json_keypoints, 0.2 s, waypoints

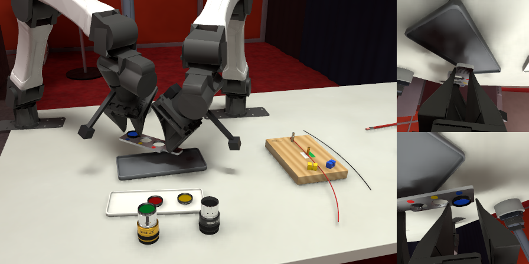R 283 -8 69, -47 27 -84, -56 -83 5, 41. L 350 85 55, -36 -52 -77, 81 -59 2, 23. Camera 1130 14 472, -89 14 -44, 16 99 1
{"right": {"points": [339.3, -40.4, 170.1, 299.8, 17.2, 67.8, 265.4, -33.3, 71.0]}, "left": {"points": [393.3, 147.8, 147.2, 367.3, 72.4, 55.0, 332.6, 97.7, 54.1]}}

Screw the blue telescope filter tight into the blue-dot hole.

{"right": {"points": [336.9, -39.5, 166.8, 296.2, 19.8, 66.0, 261.7, -30.7, 68.8]}, "left": {"points": [393.0, 147.1, 147.5, 363.9, 74.4, 55.1, 337.0, 93.7, 54.3]}}
